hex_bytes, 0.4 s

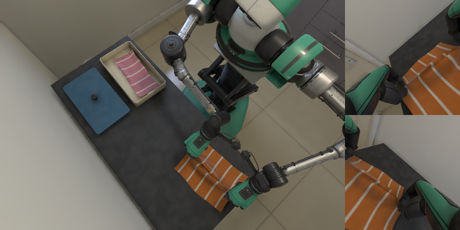R 104 871 146, 1 100 0, -73 0 -69, 0, tips 16 40 122, 16 55 124, 6 45 63, -10 43 56, -22 42 51. L 237 872 -9, -1 100 0, 78 1 62, 0, tips 16 -41 122, 17 -56 124, 7 -45 63, -10 -43 56, -22 -42 51. Base. Camera 936, 1 94 34, 100 -1 0

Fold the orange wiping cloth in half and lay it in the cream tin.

8058037A7800800800FFF8008008008008008008008008008008008008008008007FC7FE7A67EF7EA800FFF800800800800800800800800800800800800800800800800800800
